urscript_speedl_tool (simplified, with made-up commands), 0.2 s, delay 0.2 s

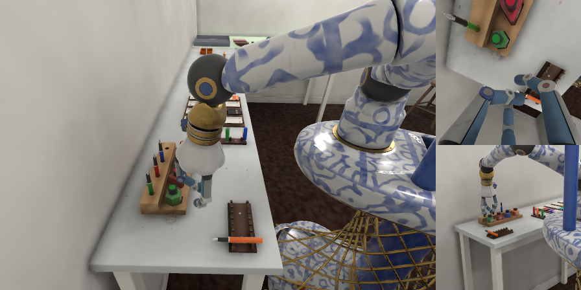R -43 364 352, -15 99 5, 98 15 -9, 25, tips 0 20 122, 18 10 146, -18 11 147. Base. Camera 471, 1 56 83, 100 -2 0

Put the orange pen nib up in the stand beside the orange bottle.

speedl(in_tool([-0.042, 0.089, 0.011, -0.71, 0.01, -0.06]), a=5)
rq_move(209)
set_thumb([0.000, 0.000, 0.000])
set_index([0.000, 0.000, 0.000])
set_middle([0.000, 0.000, 0.000])
set_base([0.000, 0.000, 0.00])
